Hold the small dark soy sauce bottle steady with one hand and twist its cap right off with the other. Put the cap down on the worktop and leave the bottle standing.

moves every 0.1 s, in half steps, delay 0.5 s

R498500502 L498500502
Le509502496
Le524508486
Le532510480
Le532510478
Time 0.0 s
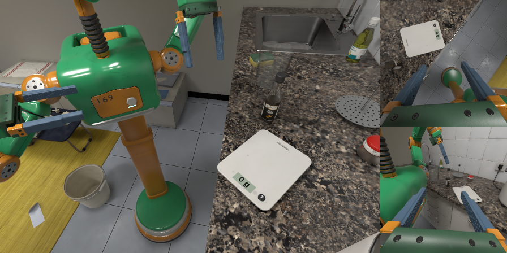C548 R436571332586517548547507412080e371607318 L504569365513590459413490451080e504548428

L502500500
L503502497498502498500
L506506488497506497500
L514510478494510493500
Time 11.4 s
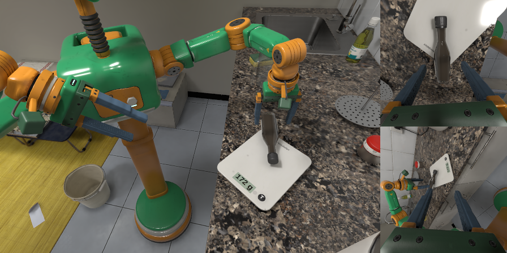C548 R468579319575566509435575486050e386574309 L555619362507598517401505511080e529564398

hold
hold
hold
hold
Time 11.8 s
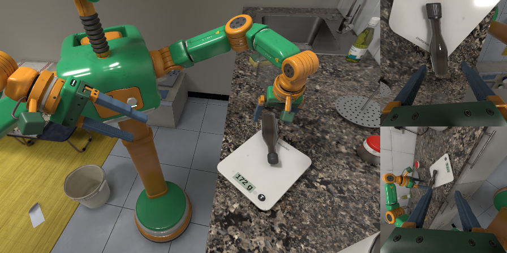C548 R468579319575566509435575486050e386574309 L555620363504596528401500513080e528562392

L497498503
L495498503
L495498503
hold
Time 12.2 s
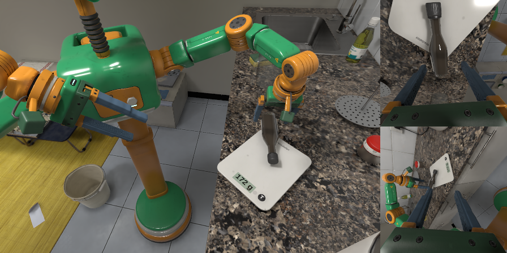C548 R468579319575566509435575486050e386574308 L555620363503596527401500512080e528562392

hold
L502502502500502500500
L509506504500504500500
L514518507500506500500
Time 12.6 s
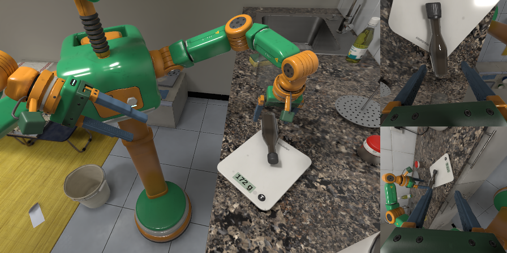C548 R468579319575566509435575485050e386574308 L555620363503596527401500512080e528562392

L514530509500506500500
L509540512
L502546516500502498500
L498548517
L499546515
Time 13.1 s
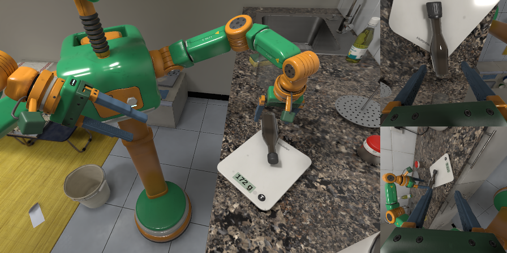C548 R468579319575566509435575486050e386574308 L556621364504596527401500514080e528563392

L499542513
L498536511
L498522509
L497510507
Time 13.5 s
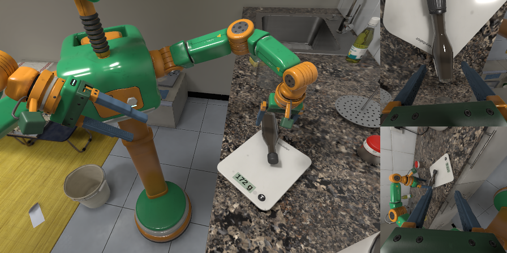C548 R468579319575566509435575486050e386574309 L559630366505596528401500517080e530567394

L497504503
hold
hold
L497498503500500500460
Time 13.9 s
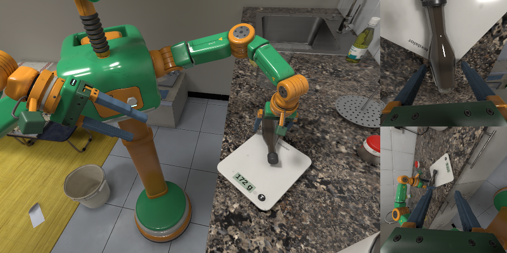C548 R468579319575566509435575486050e386574309 L559639369505596528401500517080e531570395

L497498503500500500460
L497498503500500500460
L496498501500500500460
L496498501500500500490
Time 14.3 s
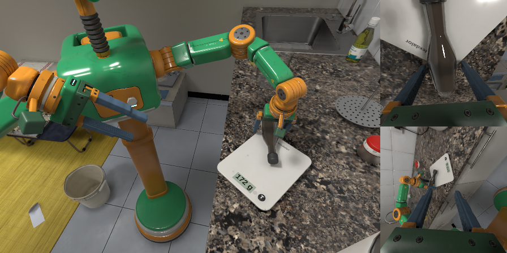C548 R468579319575566509435575486050e386574309 L559640369505596527401500517080e531570396

L496498501498500500490
L497498503498500500490
hold
hold
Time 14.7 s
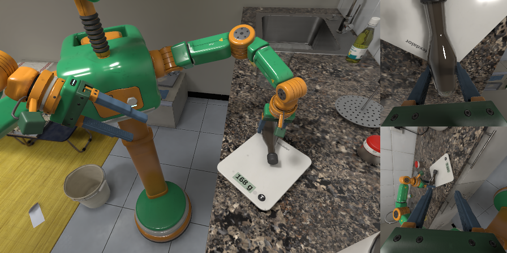C548 R468579319575566509435575486050e386574309 L559640369505596527401500517049e531570396

hold
hold
hold
L496492501
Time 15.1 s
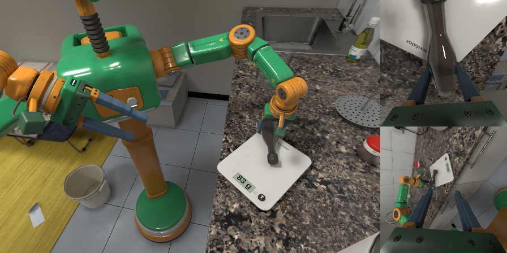C548 R468579319575566509435575486050e386574309 L559640369504596527401500517049e531570396

L496482501
L497464503
L496448501
L493440497498502498500
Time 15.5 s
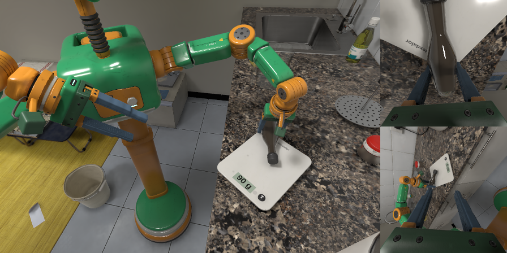C548 R468579319575566509435575486050e386574309 L559640369504596527401500517049e531570396

L488442490494502499500
L479458478485504499500e499498515
L472474465477508499500
L468488456471510498500
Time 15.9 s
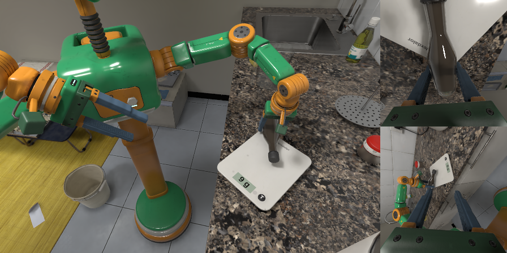C548 R468579319575566509435575486050e386574309 L560635369504596526401500517049e530568397

L462496449467510499500
L459498446463510500500
L459498444464512502500
L461498443463512500500
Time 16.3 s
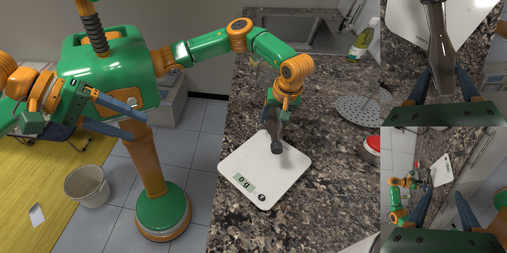C548 R468579319575566509435575486050e386574309 L557625365506598518402502520049e530567401

L459496444463512500500
L459496444461512501500
R498500500 L459496444461512501500
R502500500496498501500 L459494444463512500500
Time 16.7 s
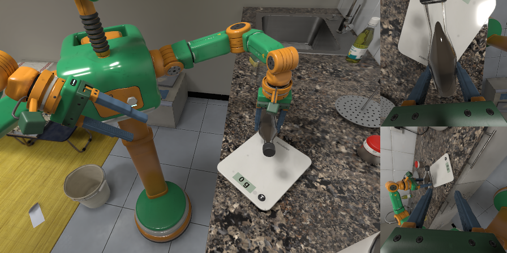C548 R468579319575566509435575486050e386574308 L550624354507600494404509526049e530573406

R506502499491498504500 L457494444463512500500
R513502495486496509500 L457494444463512500500
R521504491482494512500 L459494446463512500500
R528504488476494514500 L459494446464512502500e494528508
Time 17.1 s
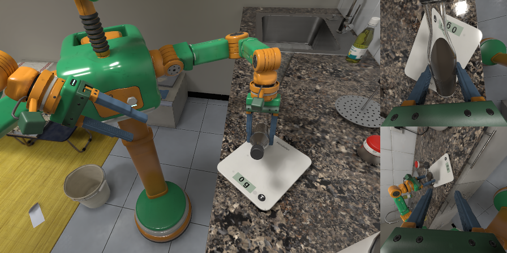C548 R468579319575566509435575486050e386574308 L542623341506594467406517531049e530583410

R530504487474492514500 L457492446462512503500e492526510
R530504487472492514500 L457492446461512501500
R528504488472492514500 L457492446463512500500
R528502486473492516500 L456490449463512500500
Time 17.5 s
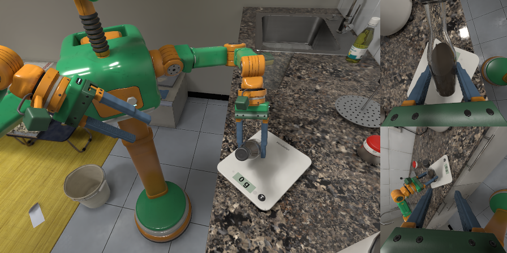C548 R471580318571570506432570478050e391570309 L533622329503582443409526533049e529590412

R529502485473492516500 L456490449463512498500
R531502485472492514500 L456490450461512501500
R529502485474492512500 L456490452463512500500
R526502488476494512500 L456490452463512500500
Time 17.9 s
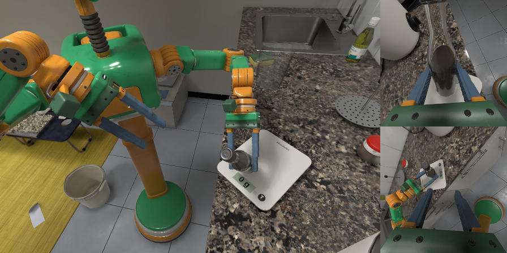C548 R477581315563577498427558464050e399565311 L527621319498567425411533532049e528594413

R522500489480494511500 L456488452465512500500
R515498493485496507500 L460490460469510499500
R507500496491498504500 L466494469475508497500
L478496483485506499500
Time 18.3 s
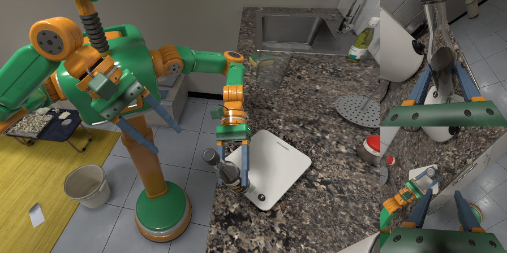C548 R485582311552584485423538448050e412558317 L517619306491541409414543529049e527601410

R498498500 L488498492492504500500
hold
R497500503
hold
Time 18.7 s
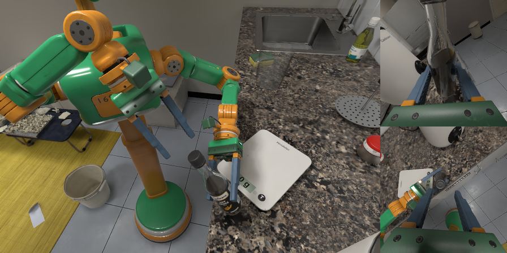C548 R490582309546585476423525441050e418556321 L509617296484519403417550524049e523612404

hold
hold
hold
R495500503
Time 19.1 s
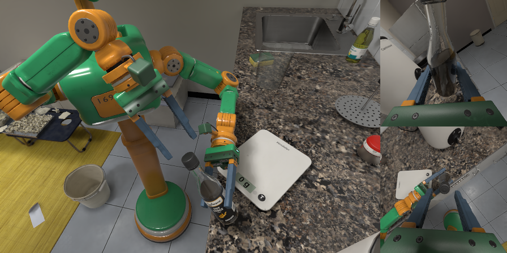C548 R490582309546585475423524441050e418556322 L508617294481513403417551523049e523611403

R493500504
R493500504
hold
hold
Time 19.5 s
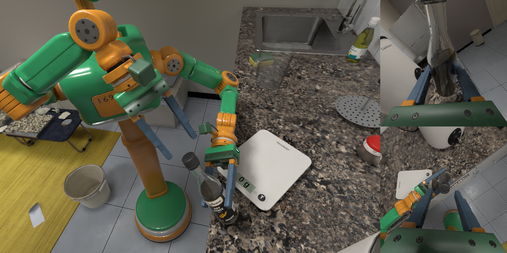C548 R490582309546585475423524441050e418556322 L508617294481513403417551523049e523611403

R498504500
R500508500
R505518497
R511528493
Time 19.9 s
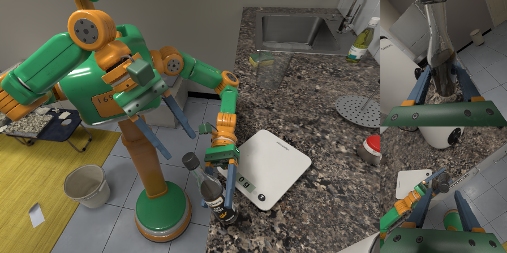C548 R490582309546585475423524441050e417556321 L508617294481513403417551523049e523611403

R513532493
R512530491
R507522494
R502514500
